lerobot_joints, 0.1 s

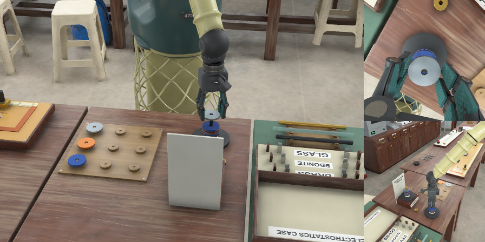R joints 139 -11 10 98 2 -40 13, 755 -41 114, 0 -1 -100, 0 -100 1, 53. Torso joints 630. Base. Camera 1991 -374 935, -82 16 -56, 19 98 0
{"j1.pos": 139.4, "j2.pos": -10.9, "j3.pos": 10.2, "j4.pos": 98.5, "j5.pos": 1.8, "j6.pos": -40.0, "j7.pos": 13.3, "grip.pos": 47, "t1.pos": 629.9, "forward.pos": 0.0, "left.pos": 0.0, "turn_left.pos": 0.0}

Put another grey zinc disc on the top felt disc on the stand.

{"j1.pos": 138.3, "j2.pos": -11.1, "j3.pos": 10.0, "j4.pos": 98.5, "j5.pos": 1.8, "j6.pos": -38.7, "j7.pos": 13.3, "grip.pos": 40, "t1.pos": 629.9, "forward.pos": 0.0, "left.pos": 0.0, "turn_left.pos": 0.0}
